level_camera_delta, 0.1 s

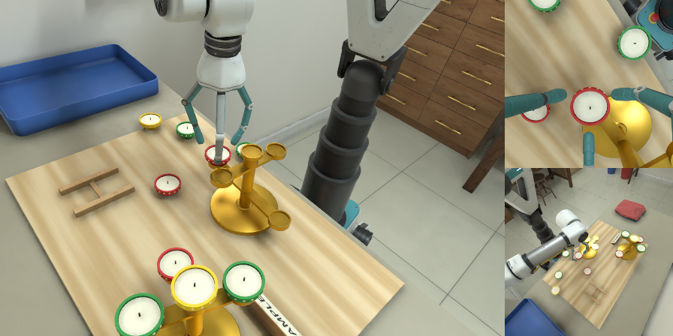R -20 465 571, 0 100 0, 91 0 -42, 64, tips 0 -38 199, 33 19 199, -34 19 199. Base. Camera 572, 7 67 74, 99 -11 0

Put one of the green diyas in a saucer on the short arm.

R484475529500491500501t500500500i500500500m500500500 B500500500
